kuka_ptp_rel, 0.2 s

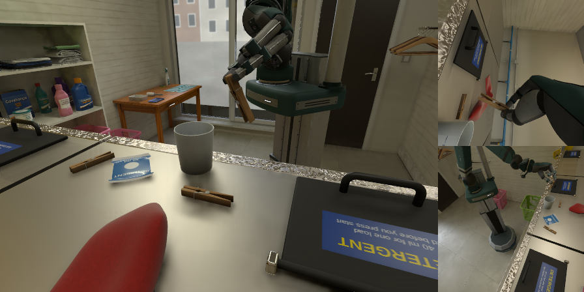R joints -51 18 111 -23 -53, 485 502 1441, 79 22 -57, -5 95 30, 1, tips 16 37 124, 16 60 126, 7 44 65. Torso joints 937. Camera 637 801 1489, -35 -84 -42, -92 40 -2

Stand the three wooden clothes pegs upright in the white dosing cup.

PTP_REL {A1 1.54, A2 0.90, A3 0.20, A4 -3.02, A5 -13.98}
GRIP(0.0)
SET_index({index_x 0.2, index_y -1.1, index_z -0.6})
